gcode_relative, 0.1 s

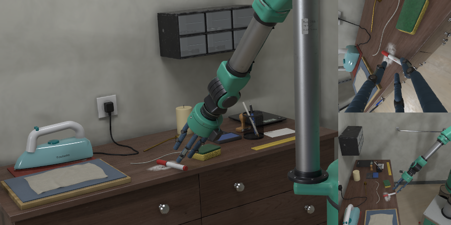R 480 639 63, 31 57 -76, 58 -75 -32, 48. Camera -1256 156 631, 93 28 -23, 27 -96 -7

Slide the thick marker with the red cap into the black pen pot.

G91 G1 X1.8 Y1.2 Z-7.4 A0.0 B0.0 C-0.2 S47.6
